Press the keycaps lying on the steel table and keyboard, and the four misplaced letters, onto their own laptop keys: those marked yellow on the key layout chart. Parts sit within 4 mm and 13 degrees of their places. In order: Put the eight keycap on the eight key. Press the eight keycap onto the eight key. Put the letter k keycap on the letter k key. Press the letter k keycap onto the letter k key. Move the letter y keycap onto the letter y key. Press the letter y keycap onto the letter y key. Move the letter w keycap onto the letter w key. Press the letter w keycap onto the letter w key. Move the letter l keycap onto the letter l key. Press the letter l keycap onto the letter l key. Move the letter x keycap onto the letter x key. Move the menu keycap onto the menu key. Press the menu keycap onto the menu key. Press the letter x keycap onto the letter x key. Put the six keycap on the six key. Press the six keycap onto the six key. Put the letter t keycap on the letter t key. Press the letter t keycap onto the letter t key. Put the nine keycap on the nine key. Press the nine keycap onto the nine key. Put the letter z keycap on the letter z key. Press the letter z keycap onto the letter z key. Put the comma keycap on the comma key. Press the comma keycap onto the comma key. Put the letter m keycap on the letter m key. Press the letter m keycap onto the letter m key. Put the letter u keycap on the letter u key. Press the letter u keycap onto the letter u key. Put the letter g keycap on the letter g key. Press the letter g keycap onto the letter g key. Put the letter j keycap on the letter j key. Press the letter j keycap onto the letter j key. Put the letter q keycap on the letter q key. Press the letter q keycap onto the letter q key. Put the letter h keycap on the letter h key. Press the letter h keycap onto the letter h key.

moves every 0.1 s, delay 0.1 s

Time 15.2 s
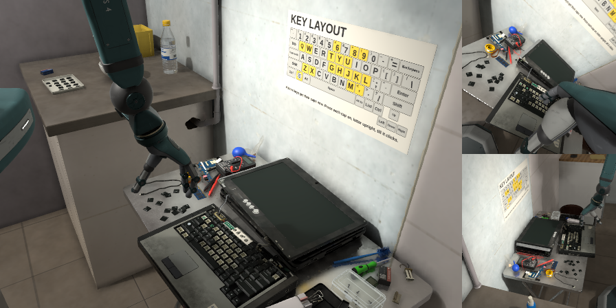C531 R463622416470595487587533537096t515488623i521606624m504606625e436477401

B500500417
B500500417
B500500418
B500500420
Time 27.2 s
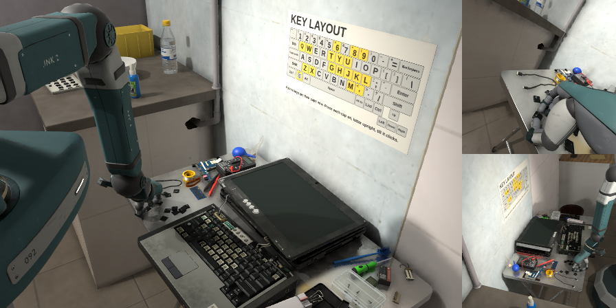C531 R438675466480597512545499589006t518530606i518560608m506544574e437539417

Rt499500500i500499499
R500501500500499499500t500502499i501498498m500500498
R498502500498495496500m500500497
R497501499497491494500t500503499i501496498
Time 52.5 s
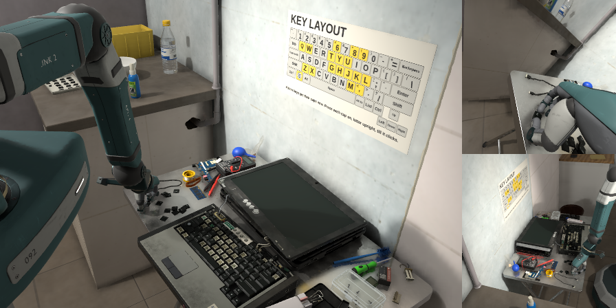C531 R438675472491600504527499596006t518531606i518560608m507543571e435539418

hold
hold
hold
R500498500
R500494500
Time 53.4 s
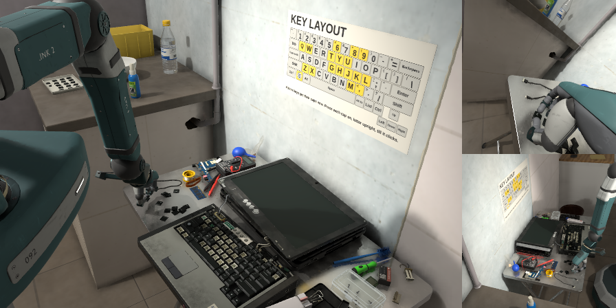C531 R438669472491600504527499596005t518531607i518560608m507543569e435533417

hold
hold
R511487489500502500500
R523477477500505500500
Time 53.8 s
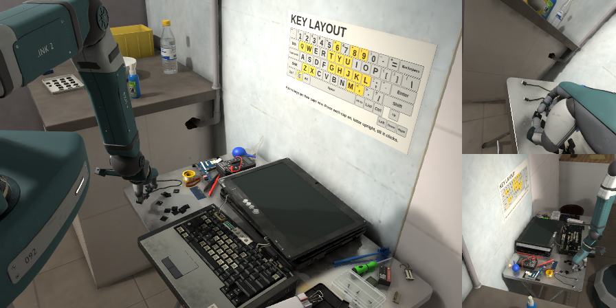C531 R438668471491600504528499596005t518531607i518560608m507543569e434532417

R532483469500507500500
R535495465499509500500
R537500463499510500500
R538500463500510499500
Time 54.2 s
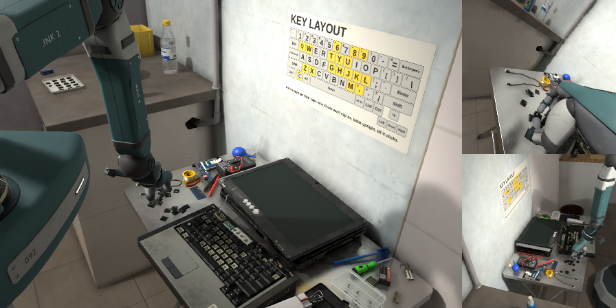C531 R452662457492600505539499592005t518531606i518560608m507543569e443523414

R538500463500510499500
R538500463499511500500
R538500463499512500500
R538500463500512499500
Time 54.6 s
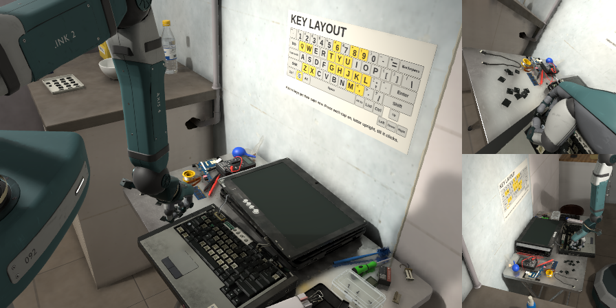C531 R468661441493600506553499585005t518531606i518560608m507543569e456522409

R538500462500512499500
R538501462499512500500
R538501463499513500500
R538501463500513499500
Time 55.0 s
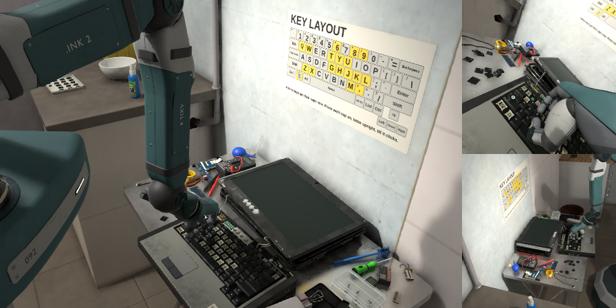C531 R483662425494600507568499573005t518531606i518560608m507543569e470522402

R538506462500513499500
R534510465499512500500
R521507478499507500500
R508502492
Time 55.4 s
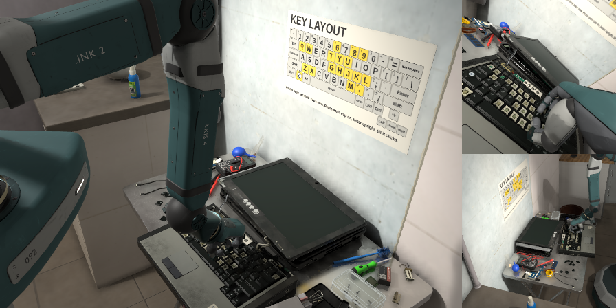C531 R498664411495600507580499560005t518531606i518560608m507543569e482524391

hold
hold
R501500499
hold
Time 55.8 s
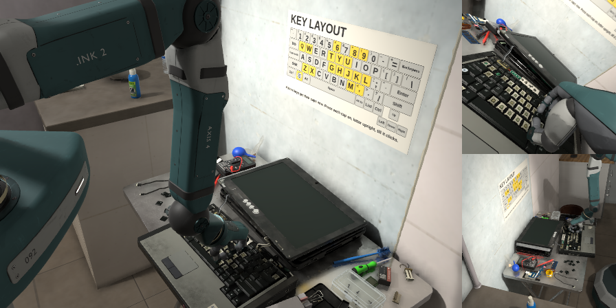C531 R499665410496600507581499559005t518531606i518560608m507543569e484525390

hold
R500503500500499499500
R500506499499499499500
R500506499
R500505500
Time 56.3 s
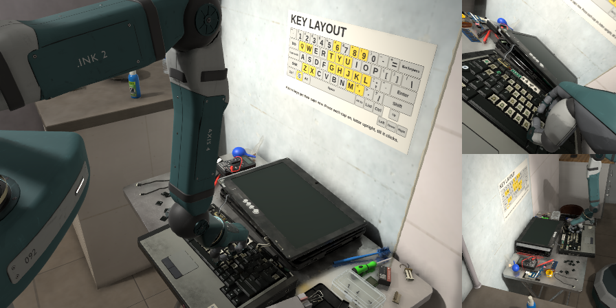C531 R499666410497600506580499560005t518531606i518560608m507543569e484526390

hold
hold
hold
Ri500498499
Rt500500499i500499500
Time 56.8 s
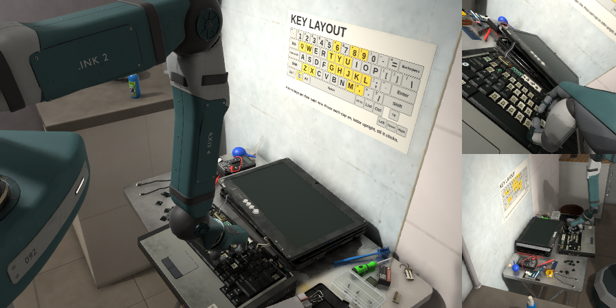C531 R499667410497600506580499560005t518531606i518560608m507543569e484527390

Rt500498500i500502500
Rt500495502i500505500
Rt499493501i499509499m500500501
Rt499496500i499507499m500500503
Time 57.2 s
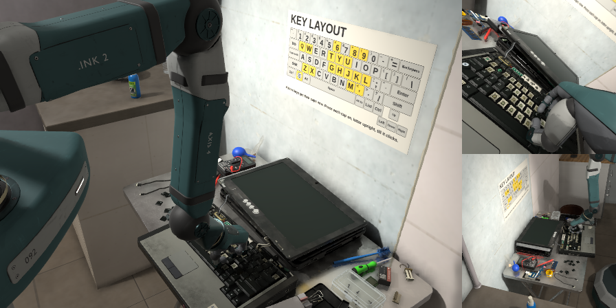C531 R499667410497600506580499560008t518529607i518562609m507543569e484527390

Rm500500504
Rt500501499m500500504
Ri500499500
Ri500499500
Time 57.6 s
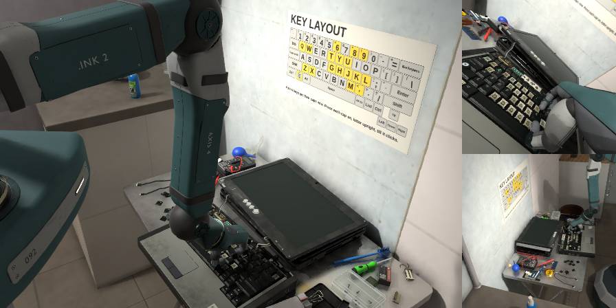C531 R499667410497600506580499560016t517525607i517569608m507543572e484527390

R500498500500500500500
R499494499499500501500
R497493496497500503500m499500501
R494496493495501506500
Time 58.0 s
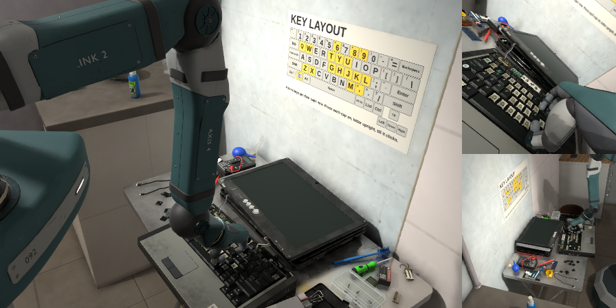C531 R498666409495600505580501560014t517526606i517568608m507543574e484526390

R494499493495502507500
hold
hold
hold
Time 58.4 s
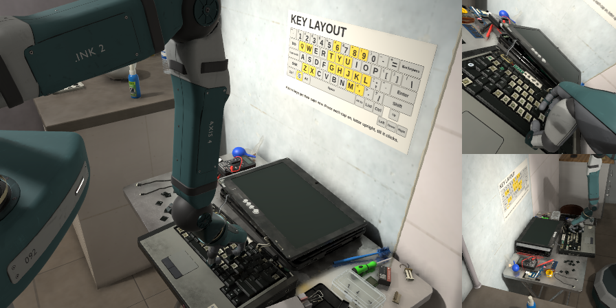C531 R496665407488599500581509558014t517526606i517568608m506543574e484522389

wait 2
R497503500
R494506499500499500500
R496506499
R499503500
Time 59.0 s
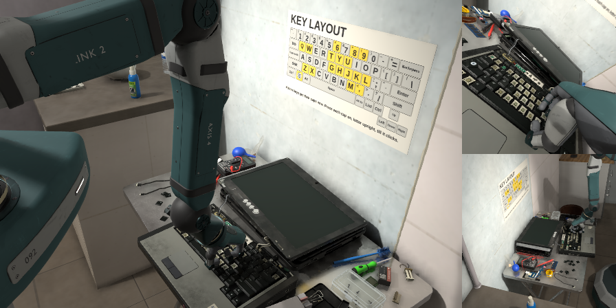C531 R495666407488599500580509559014t517526606i517568608m506543574e484524390

R500502500
hold
hold
R500501500
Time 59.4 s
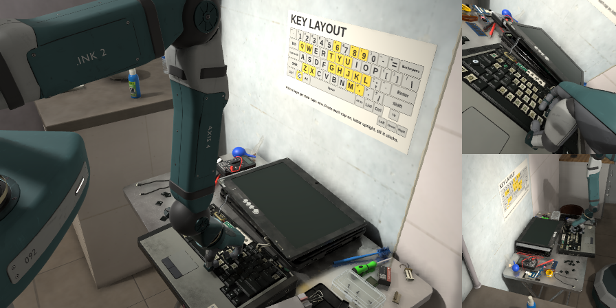C531 R495667407488599500580509559014t517526606i517567607m506543574e484525390

hold
R500502500
Ri500501501
hold
